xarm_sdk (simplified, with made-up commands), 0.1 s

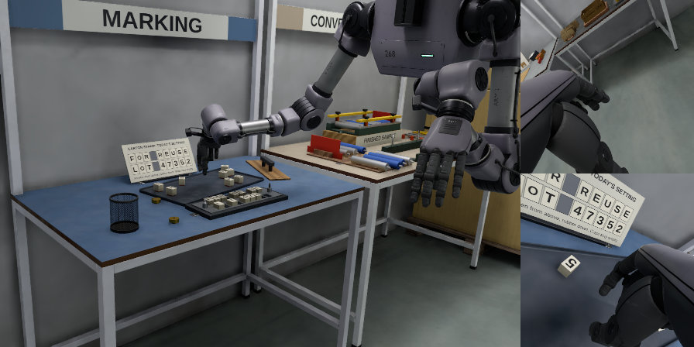R 376 -584 76, 0 0 -100, -31 -95 0, 20, tips 15 22 124, 23 71 125, 5 43 74, -11 40 66, -27 37 59. L 380 330 260, 1 0 -100, -91 -42 -1, 96, tips 15 12 123, 26 -105 124, 5 -106 125, -16 -106 122, -40 -102 103. Base. Camera 1109 854 501, -54 -80 -26, -83 55 5
right.set_servo_cartesian([375.6, -584.5, 76.2, -179.9, 0.1, -18.1])
right.set_gripper_position(180)
right.move_thumb(14.9, 21.7, 124.0)
right.move_index(22.6, 70.9, 125.5)
right.move_middle(5.0, 43.2, 74.4)
right.move_ring(-11.3, 40.4, 65.5)
right.move_little(-27.0, 37.5, 59.4)
left.set_servo_cartesian([379.8, 330.5, 260.3, -179.6, 0.0, -65.0])
left.set_gripper_position(850)
left.move_thumb(15.0, 12.0, 123.1)
left.move_index(25.9, -105.4, 124.4)
left.move_middle(5.0, -106.2, 125.3)
left.move_ring(-16.1, -106.3, 121.7)
left.move_little(-39.7, -102.0, 103.2)
base.move(0.0, 0.0, 0.0)

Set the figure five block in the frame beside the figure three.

right.set_servo_cartesian([401.8, -634.6, 72.3, -179.8, 0.0, -23.5])
right.set_gripper_position(186)
right.move_thumb(15.0, 21.6, 124.0)
right.move_index(22.3, 70.2, 125.5)
right.move_middle(5.0, 43.2, 74.5)
right.move_ring(-11.5, 40.5, 65.5)
right.move_little(-27.3, 37.6, 59.1)
left.set_servo_cartesian([379.9, 330.5, 260.3, -179.7, 0.0, -65.0])
left.move_thumb(15.0, 11.9, 123.1)
base.move(0.1, -0.1, 0.0)
